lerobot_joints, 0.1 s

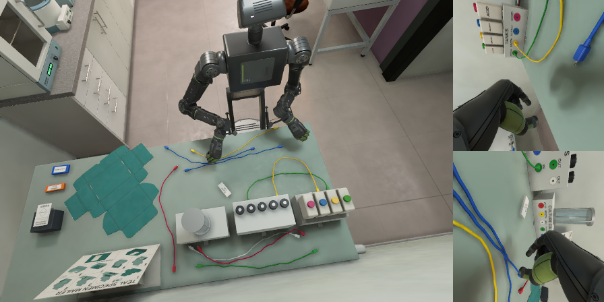R joints 0 36 -30 129 -22 -93 15, 380 -316 69, 6 -68 -73, 100 9 0, 13, tips 15 27 125, 15 67 125, 6 43 74, -10 40 66, -21 39 60. L joints -9 9 -31 130 -52 -99 3, 329 246 73, -6 71 -70, -100 -8 1, 14, tips 15 -27 124, 15 -67 125, 7 -44 74, -10 -41 66, -21 -39 59. Torso joints 460. Base. Camera 867 -200 1175, -42 -1 -91, 14 99 -7
{"right_j1.pos": -0.2, "right_j2.pos": 36.0, "right_j3.pos": -29.8, "right_j4.pos": 129.0, "right_j5.pos": -21.9, "right_j6.pos": -93.5, "right_j7.pos": 14.7, "right_grip.pos": 14, "right_thumb_x.pos": 15.1, "right_thumb_y.pos": 27.0, "right_thumb_z.pos": 124.8, "right_index_x.pos": 14.9, "right_index_y.pos": 67.4, "right_index_z.pos": 125.1, "right_middle_x.pos": 6.3, "right_middle_y.pos": 43.2, "right_middle_z.pos": 73.7, "right_ring_x.pos": -9.9, "right_ring_y.pos": 40.1, "right_ring_z.pos": 65.9, "right_little_x.pos": -21.3, "right_little_y.pos": 39.1, "right_little_z.pos": 59.7, "left_j1.pos": -8.7, "left_j2.pos": 9.0, "left_j3.pos": -30.8, "left_j4.pos": 129.6, "left_j5.pos": -51.9, "left_j6.pos": -98.7, "left_j7.pos": 3.2, "left_grip.pos": 14, "left_thumb_x.pos": 15.5, "left_thumb_y.pos": -26.7, "left_thumb_z.pos": 124.2, "left_index_x.pos": 14.9, "left_index_y.pos": -67.5, "left_index_z.pos": 125.1, "left_middle_x.pos": 6.5, "left_middle_y.pos": -43.5, "left_middle_z.pos": 74.1, "left_ring_x.pos": -10.2, "left_ring_y.pos": -40.6, "left_ring_z.pos": 65.6, "left_little_x.pos": -21.3, "left_little_y.pos": -38.6, "left_little_z.pos": 59.3, "t1.pos": 460.5, "forward.pos": 0.0, "left.pos": 0.0, "turn_left.pos": 0.0}

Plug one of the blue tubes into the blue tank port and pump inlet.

{"right_j1.pos": -0.4, "right_j2.pos": 36.2, "right_j3.pos": -29.5, "right_j4.pos": 128.9, "right_j5.pos": -21.6, "right_j6.pos": -93.2, "right_j7.pos": 14.8, "right_grip.pos": 14, "right_thumb_x.pos": 15.0, "right_thumb_y.pos": 27.0, "right_thumb_z.pos": 124.8, "right_index_x.pos": 14.7, "right_index_y.pos": 67.3, "right_index_z.pos": 125.1, "right_middle_x.pos": 6.4, "right_middle_y.pos": 43.6, "right_middle_z.pos": 73.3, "right_ring_x.pos": -9.9, "right_ring_y.pos": 40.1, "right_ring_z.pos": 65.7, "right_little_x.pos": -21.1, "right_little_y.pos": 39.2, "right_little_z.pos": 59.7, "left_j1.pos": -8.5, "left_j2.pos": 8.8, "left_j3.pos": -31.0, "left_j4.pos": 129.5, "left_j5.pos": -52.1, "left_j6.pos": -98.8, "left_j7.pos": 3.1, "left_grip.pos": 14, "left_thumb_x.pos": 15.6, "left_thumb_y.pos": -26.8, "left_thumb_z.pos": 124.2, "left_index_x.pos": 14.7, "left_index_y.pos": -67.1, "left_index_z.pos": 125.0, "left_middle_x.pos": 6.5, "left_middle_y.pos": -43.2, "left_middle_z.pos": 74.0, "left_ring_x.pos": -10.2, "left_ring_y.pos": -40.5, "left_ring_z.pos": 65.7, "left_little_x.pos": -21.0, "left_little_y.pos": -38.7, "left_little_z.pos": 59.3, "t1.pos": 460.5, "forward.pos": 1.1, "left.pos": -8.3, "turn_left.pos": 0.0}
